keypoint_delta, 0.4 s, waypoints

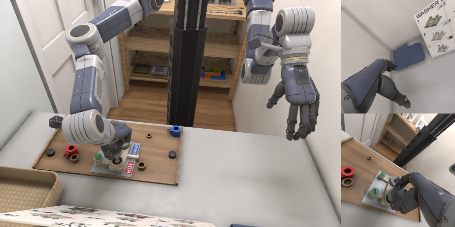R -150 564 459, 1 100 0, 26 0 97, 39, tips 15 18 124, 24 73 125, 6 72 125, -10 42 56, -22 42 51. L 299 401 438, -1 100 -2, -14 1 99, 96, tips 15 12 123, 21 -106 124, 4 -106 125, -13 -107 122, -28 -104 102. Base. Camera 657, 3 67 74, 100 -4 0

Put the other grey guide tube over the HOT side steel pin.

R503502497506500514495500487t501514498i499493499m500494498r500500500l500500500 L499500500 B500500500
